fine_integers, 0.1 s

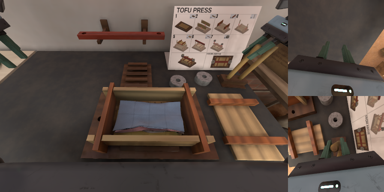R 612 -444 167, -1 44 -90, 100 0 -1, 27. L 509 416 213, -1 -1 -100, -100 2 1, 40. Base. Head 0 55. Camera 228 0 407, 57 0 -82, 0 -100 0
61226,-44404,16697,-19695,-19556,-4466,2691,50935,41623,21254,21940,-22307,-6,4043,0,0,0,-9,9592

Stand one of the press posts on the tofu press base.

61227,-44307,16695,-19698,-19562,-4463,0,50936,41625,21253,21940,-22307,-5,4043,-1,1,0,-18,9590
